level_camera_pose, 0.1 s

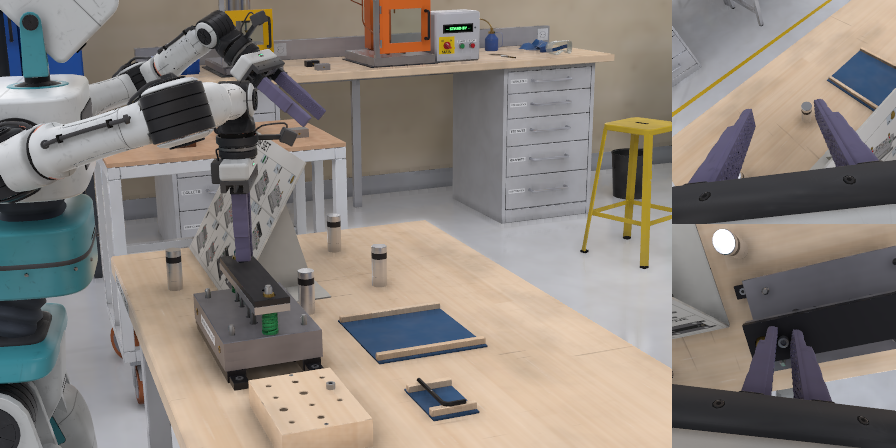R -169 492 1622, 1 100 0, -4 1 -100, 17. L -58 314 1951, 72 64 -26, -34 0 -94, 72. Base. Camera 636, -1 27 96, 100 3 0
R458623656501600500496501400017 L486579738572564474466500406072 B500500500

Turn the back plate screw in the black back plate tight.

R458623656501600500498500400000 L485579738572564474466500406072
